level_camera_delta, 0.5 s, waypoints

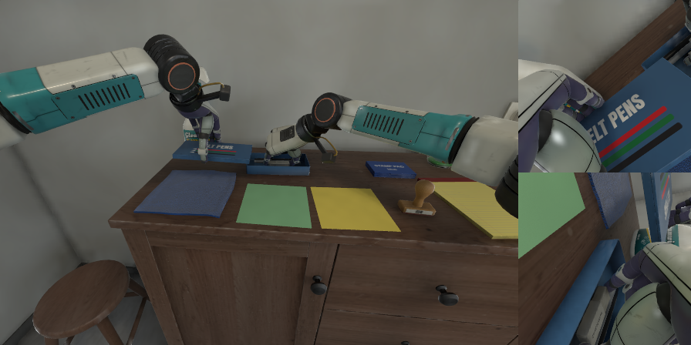R 57 274 562, 2 82 58, -100 0 4, 35, tips 14 10 122, 15 86 123, 7 33 70, -8 28 65, -17 31 57. L -122 210 510, 0 100 0, -9 0 -100, 90, tips 15 6 123, 21 -100 120, 4 -98 123, -12 -98 120, -28 -93 102. Camera 299, 0 48 88, 100 0 0

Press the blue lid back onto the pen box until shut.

R510455497500501500506t500497500i500502500m500502512r499502509l500500508 L500500500500500500485t500476501i500507502m501511501r500502500l500499500
